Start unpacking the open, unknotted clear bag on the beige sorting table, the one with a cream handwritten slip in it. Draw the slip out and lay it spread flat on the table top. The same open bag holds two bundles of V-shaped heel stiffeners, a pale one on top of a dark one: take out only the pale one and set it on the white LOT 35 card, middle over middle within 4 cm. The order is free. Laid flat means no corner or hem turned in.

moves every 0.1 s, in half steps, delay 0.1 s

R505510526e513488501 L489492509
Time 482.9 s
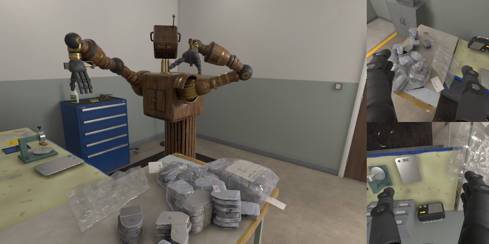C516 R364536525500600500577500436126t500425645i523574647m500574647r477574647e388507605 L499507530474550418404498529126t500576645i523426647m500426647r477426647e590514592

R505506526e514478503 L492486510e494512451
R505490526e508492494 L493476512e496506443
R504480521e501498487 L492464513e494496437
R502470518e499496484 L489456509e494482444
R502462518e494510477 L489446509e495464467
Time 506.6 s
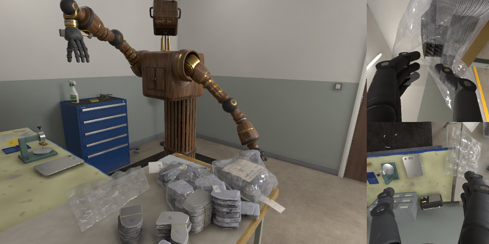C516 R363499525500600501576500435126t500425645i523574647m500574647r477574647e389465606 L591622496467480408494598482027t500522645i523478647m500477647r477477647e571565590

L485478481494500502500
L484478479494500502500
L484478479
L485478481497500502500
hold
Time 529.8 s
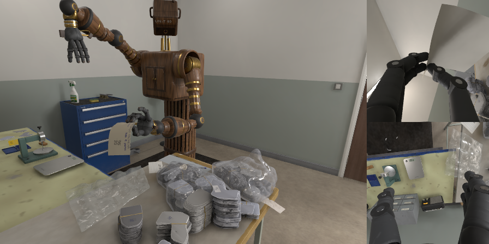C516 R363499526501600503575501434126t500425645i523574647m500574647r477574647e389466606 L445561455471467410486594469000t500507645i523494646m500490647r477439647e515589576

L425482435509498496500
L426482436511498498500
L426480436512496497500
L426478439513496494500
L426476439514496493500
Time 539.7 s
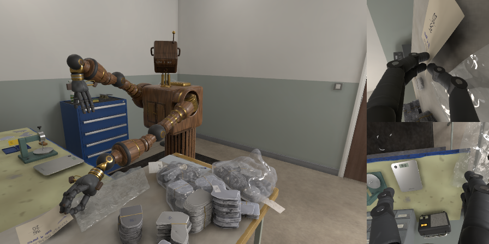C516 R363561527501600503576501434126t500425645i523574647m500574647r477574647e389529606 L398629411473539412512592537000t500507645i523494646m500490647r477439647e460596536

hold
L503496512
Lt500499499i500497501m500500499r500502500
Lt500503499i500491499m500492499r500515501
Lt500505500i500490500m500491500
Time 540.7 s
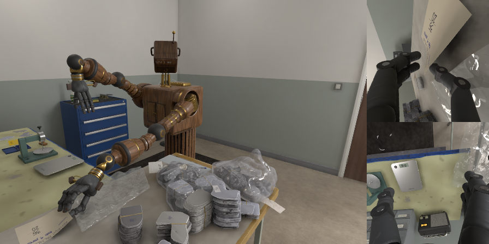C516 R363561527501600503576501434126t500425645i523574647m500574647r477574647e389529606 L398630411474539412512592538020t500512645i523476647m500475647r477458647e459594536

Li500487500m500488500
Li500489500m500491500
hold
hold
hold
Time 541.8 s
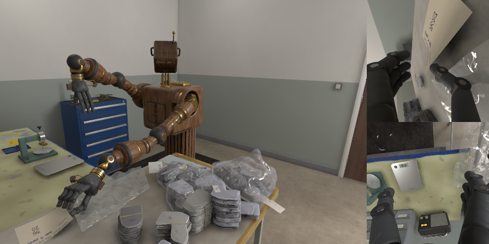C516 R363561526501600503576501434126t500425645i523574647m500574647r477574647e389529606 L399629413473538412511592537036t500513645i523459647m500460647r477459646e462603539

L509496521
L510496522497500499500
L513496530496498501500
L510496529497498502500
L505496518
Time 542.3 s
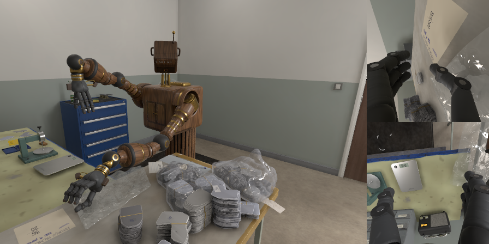C516 R363561526501600503576501434126t500425645i523574647m500574647r477574647e389529606 L402628419474536411510593535036t500513645i523459647m500460647r477459646e465614543

hold
hold
hold
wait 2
L498498504
hold
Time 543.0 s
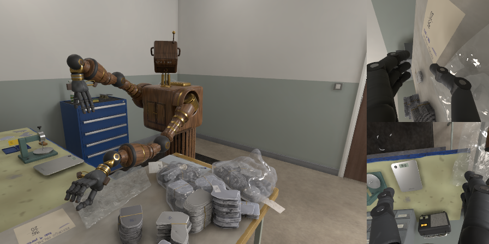C516 R363561527501600503576501434126t500425645i523574647m500574647r477574647e389529606 L402628419474536411510593535036t500513645i523459647m500460647r477459646e466615544

hold
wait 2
R506504520 L502498506
R504498521e509496496 L501490504e502480489
R503490519e509484496 L501480504e502468489
R504478521e504484492 L502470506e502458489
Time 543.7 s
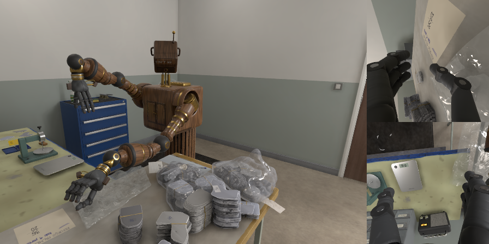C516 R363560527501600503576501434126t500425645i523574647m500574647r477574647e389527606 L401628419474536411510593535036t500513645i523459647m500460647r477459646e465614544

R505470518e504486488 L502464506e502452489
R504462517e500488486 L499456506e502446489
R504456517e498494482 L499448506e502442489
R505456518e500486486 L501444504e501442487
R504458521e503474491 L501448504e501442487
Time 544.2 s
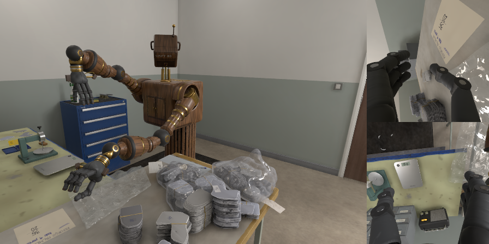C516 R363547527501600502576501434126t500425645i523574647m500574647r477574647e388515606 L401615419473536411510593535036t500513645i523459647m500460647r477459646e465601544

R504458521e506470491 L501450504e502442489
R506462520e506472491 L502454506e502444489
R505466518e505474489 L501456504e502444489
R505466518e505474489 L501458504e502444489
R503464519e506474491 L499456506e502442489
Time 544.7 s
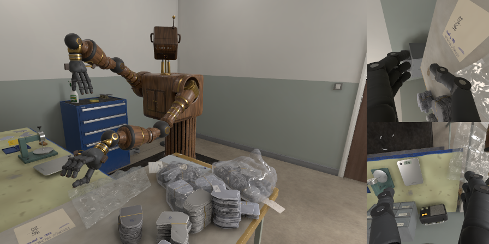C516 R363535527501600502576501434126t500425645i523574647m500574647r477574647e388505606 L402603419473536411510593535036t500513645i523459647m500460647r477459646e465591544

R504464521e506472491 L499456506e502442489
R506460523e506472491 L501452504e501442487
R504460521e506472491 L502452506e503442486
R504464521e505474489 L502454506e504442488
R506464520e505474489 L501456504e501442487
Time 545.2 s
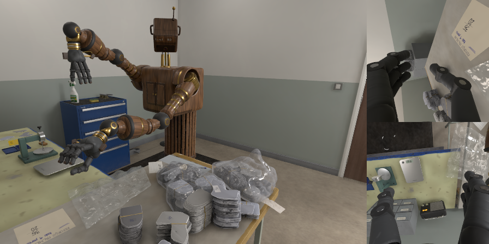C516 R363522527501600502576501434126t500425645i523574647m500574647r477574647e388490606 L402589419474536411510593535036t500513645i523459647m500460647r477459646e465576544

R506466520e505474489 L499456506e501442487
R504462521e506474491 L499452506e501442487
R506464523e505474489 L501454504e503442486
R506464523e505474489 L501454504e503442486
R506464523e505476489 L502456506e503442486
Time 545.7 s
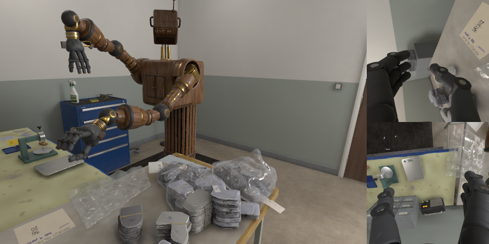C516 R363509527501600503576501434126t500425645i523574647m500574647r477574647e388477606 L401577419473536411510593535036t500513645i523459647m500460647r477459646e465564544

R504466521e505476489 L500456507e503442486
R504472521e504480488 L499462506e501442487
R506482523e509472492 L501472504e503446486
R506490523e510484493 L501482504e503460486
Re507508488 L502490506e503474486
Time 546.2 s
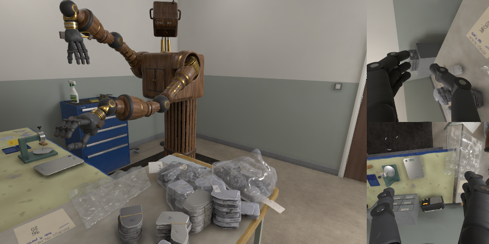C516 R363500526501600503576501434126t500425645i523574647m500574647r477574647e389467606 L401568419473536411510593535036t500513645i523459647m500460647r477459646e465555544

hold
hold
L525522527491496511500t500502500i500502500m500502500r500503500
L553544551484492523500i500511500m500511500r500511500
L569554567484492527500i500512500m500512500r500512500
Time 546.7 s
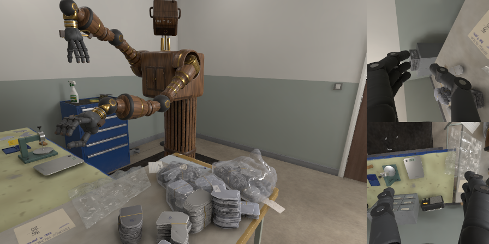C516 R363499526501600502576501434126t500425645i523574647m500574647r477574647e389464607 L405571422474531409504595532036t500513645i523460647m500460647r477460646e471565550

L571542570484494530500i500512500m500512500r500512500
L570540573487496531500i500512499m500513499r500512500
L569536572488496529500i500513500m500513500r500512500
L568532570491498526500i500512500m500513500r500512500
L569530572491500523500t500498500i500500499m500501500r500501500
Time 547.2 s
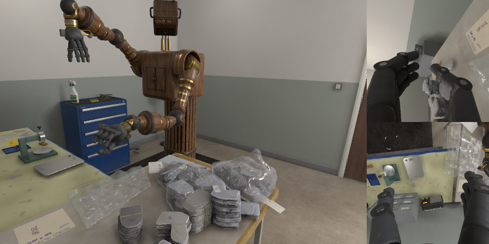C516 R363498526501600502576501435126t500425645i523574647m500574647r477574647e389464607 L424581440472513405476595520017t500515645i523479647m500480647r477479647e493585569

L572526572493500522500t500489496i500503498m500504498r500504498
L575524573493500519500t500501500i500505500m500504499r500505500
L573522574495500518500t500494497i500506499m500507498r500505499
L570520573496502515500t500488494i500508498m500509497r500508498
L569518574497502514500t500503502i500499501m500498501r500499501
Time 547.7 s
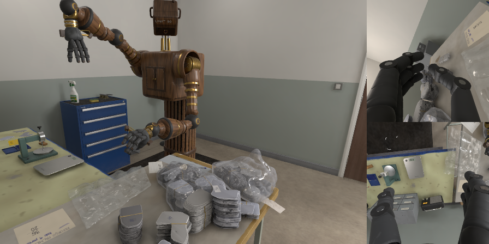C516 R363499526501600502576501434126t500425645i523574647m500574647r477574647e389464607 L444588460470502405459590515004t500509643i523486646m500488645r477486646e518591586

L569518574497502514500t500499500i500501500m500500501r500502500
L570516576498502511500t500510504i500499502m500498502r500499502
L568514577499502510500t500507502r500500501
L567514578501502512500
L567514578501502512500
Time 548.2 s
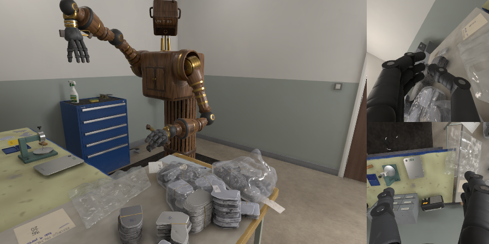C516 R363499526501600503576501434126t500425645i523574647m500574647r477574647e389464607 L464593480467498405450585516008t500512644i523486647m500487647r477487647e544586601

L567514575501502512500
L569514574501500512500
L569518574499500513500
L570520573499502513500
L574520571500502514500
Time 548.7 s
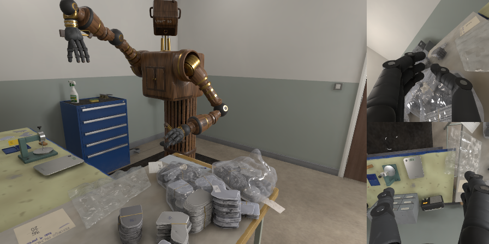C516 R363499526501600502576501434126t500425645i523574647m500574647r477574647e389464607 L481597498466496406442579517010t500514645i523487647m500487647r477487647e562575610

L574522568500500514500
L577528564500500514500
L579530560500502514500
L580532555500504514500
L582536551501504516500
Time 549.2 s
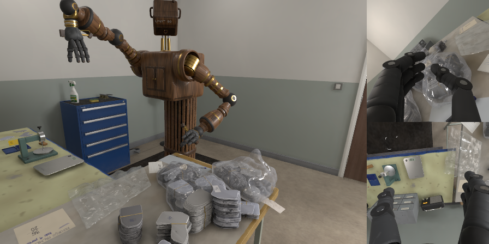C516 R363499526501600502576501434126t500425645i523574647m500574647r477574647e389464607 L502603516465492407433571519010t500514645i523487647m500487647r477487647e577559618

L583538548501504516500
L585538544502504513500
L587536540503506512500
L590536538504506514500
L592534533506506513500
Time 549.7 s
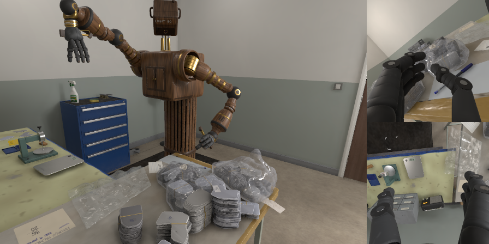C516 R363499526501600502576501434126t500425645i523574647m500574647r477574647e389464607 L525613528461489408425561525010t500514645i523487647m500487647r477487647e583549620

L593532527505506511500
L597530522507506510500
L598526517508508512500
L599520508509508513500
L599516501511506512500
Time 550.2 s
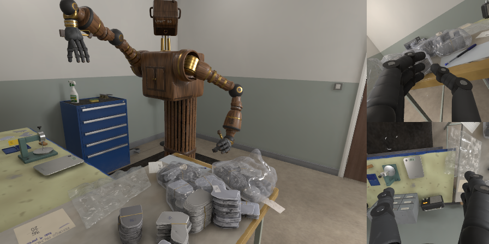C516 R363499526501600502576501434126t500425645i523574647m500574647r477574647e389464607 L552621535456491411421551534010t500514645i523487647m500487647r477487647e586546618

L600510491511506509500
L598504481511508509500
L593496467514508510500
L587490454516506509500
L577486442516506509500
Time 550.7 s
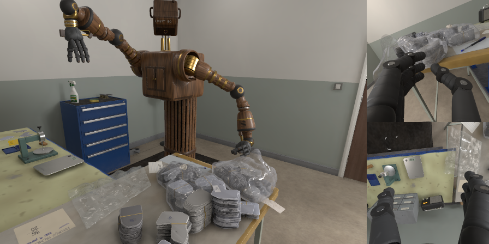C516 R363499526501600502576501434126t500425645i523574647m500574647r477574647e389464607 L582623529449497414420537547010t500514645i523487647m500487647r477487647e586546606

L565482432518506509500
L552480422520504508500
L538482420521502506500
L521486448514500503500
hold
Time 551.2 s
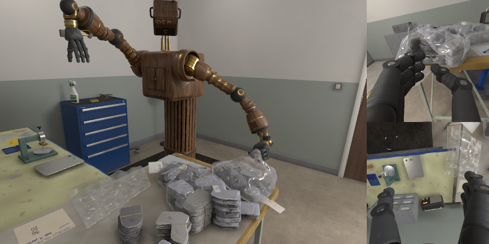C516 R363499526501600502576501434126t500425645i523574647m500574647r477574647e389464607 L597620510444507417420523556010t500514645i523487647m500487647r477487647e583549593

hold
L493494507
hold
L482498488498498501500
L473500470500496500500
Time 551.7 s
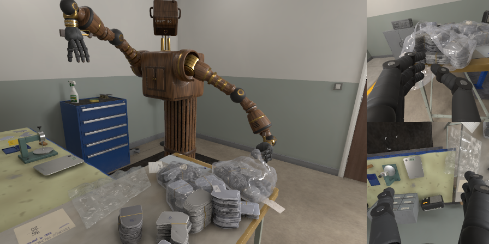C516 R363498527501600502576501435126t500425645i523574647m500574647r477574647e389464607 L598620507445508417419521555010t500514645i523487647m500487647r477487647e583550591

L469500461500496500500
L470500462500496500500
L469498465500494500500
L470496469
L472498476502496499500
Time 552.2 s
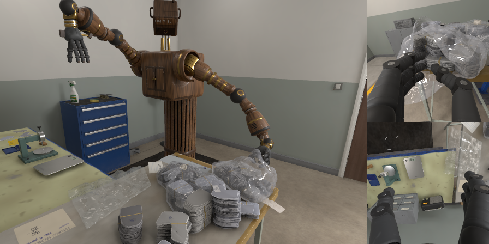C516 R363499526501600503576501434126t500425645i523574647m500574647r477574647e389464607 L591621496449508415417520552010t500514645i523487647m500487647r477487647e582549588

L471500478502496499500
L472498480
L472496480499498498500
L472498483501496497500
L474498483
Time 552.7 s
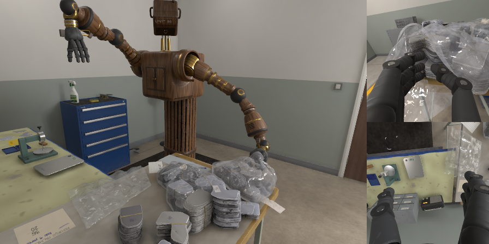C516 R363499526501600502576501435126t500425645i523574647m500574647r477574647e389464607 L585622489451509413416521550010t500514645i523487647m500487647r477487647e582548586

L483496492
hold
hold
hold
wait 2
L499492498490502492500
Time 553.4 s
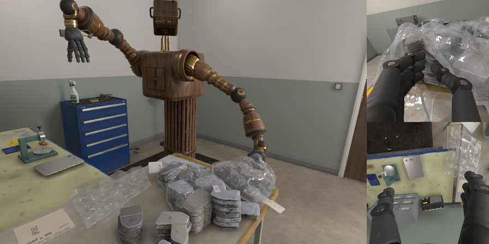C516 R363499526501600502576501434126t500425645i523574647m500574647r477574647e389464607 L582623486452510413415521549010t500514645i523487647m500487647r477487647e582548585

L502492492479506483500
L499492488475508481500
L495490489476506482500
L490488492481504486500
L488482496485504488500
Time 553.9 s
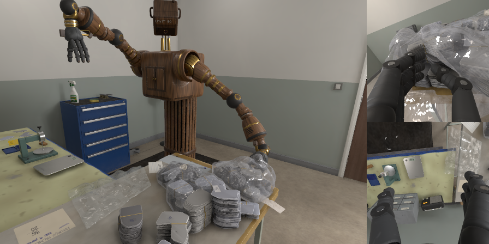C516 R363499526501600502576501434126t500425645i523574647m500574647r477574647e389464607 L583622482449502414422540548010t500514645i523487647m500487647r477487647e574557581

L490476499
L490474499
L487478499501500502500
L485482496
L487486499
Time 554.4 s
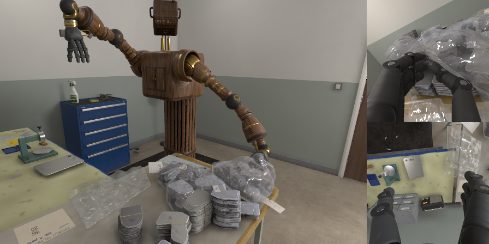C516 R363499527501600502576501434126t500425645i523574647m500574647r477574647e389464607 L581619479447500415424545547010t500514645i523487647m500487647r477487647e574556579

hold
L493492507
hold
Lt500501501
hold
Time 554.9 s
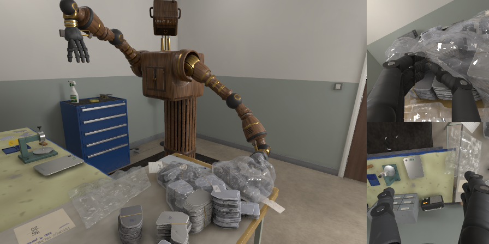C516 R363499526501600502576501434126t500425645i523574647m500574647r477574647e389464607 L580619478447500415424545547010t500514645i523487647m500487647r477487647e574556579

hold
L493492507
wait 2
Lt500501500
hold
L494490509501498502500t500510500i500493500m500492500r500493500
L495486511504498502500t500521500i500484500m500484500r500484500
